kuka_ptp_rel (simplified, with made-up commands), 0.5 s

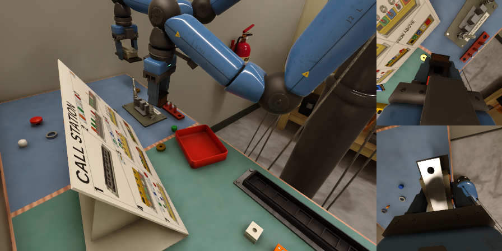R joints 7 45 56 0 -101 -140, 677 -293 157, 0 0 -100, -74 -67 0, 58. L joints -21 14 107 0 -114 -2, 493 55 151, 12 -5 -99, -40 -92 0, 45. Torso joints 800. Base. Camera 404 579 440, -1 -80 -60, -100 -2 5

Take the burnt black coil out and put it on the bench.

R: PTP_REL {A1 -0.01, A2 -0.09, A3 0.23, A4 0.00, A5 -0.11, A6 0.01}
R: GRIP(47.8)
L: PTP_REL {A1 11.84, A2 -13.95, A3 11.26, A4 0.06, A5 0.79, A6 6.60}
L: GRIP(35.4)
